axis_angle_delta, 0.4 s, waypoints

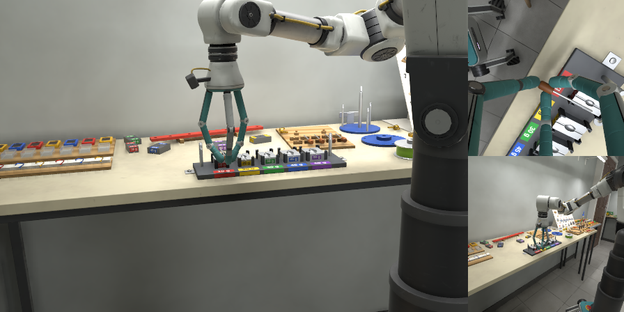R 479 -92 52, -1 0 -100, 76 -65 -1, 13, tips 0 -16 200, 10 5 201, -10 6 201. Base. Camera -184 696 342, 61 -75 -27, -78 -63 -3

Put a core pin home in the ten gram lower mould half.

position: 0.0 0.3 -0.6; rotation: -0.46 0.28 -0.84 0.1; gripper: 0.0; thumb: 0.0 0.1 0.0; index: -0.9 -0.1 -0.3; middle: 0.9 -0.1 -0.3
base: 0.0 0.0 0.0
